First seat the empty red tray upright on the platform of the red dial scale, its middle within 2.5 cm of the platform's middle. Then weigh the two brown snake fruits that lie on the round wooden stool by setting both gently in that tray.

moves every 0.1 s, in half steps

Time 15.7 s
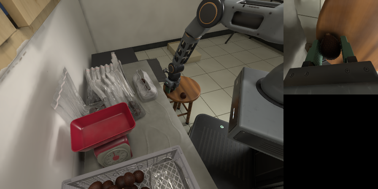C548 R541666408493600500582506556041e564538382

hold
R500498500500500500497
R500488500
R503474501500500500497
R503458501
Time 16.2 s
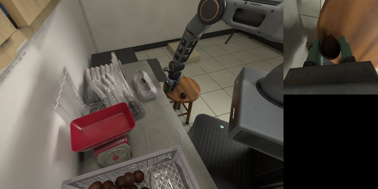C548 R541662408493600500582506556039e564535382

R504450501500500500497
R502456499
R502470499
hold
R500496500
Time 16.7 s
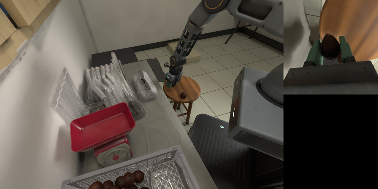C548 R541654408493600500582506556039e565526381

hold
hold
R500482500
R500462500
R497434499
R495414493500502500500
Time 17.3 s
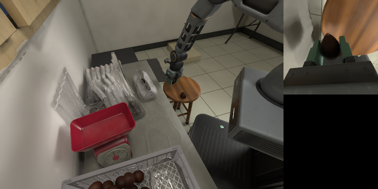C548 R541644407493600500583506556039e566519380

R490398489
R485392482500502500500
R478394474
R470400464497504499500
R459408453
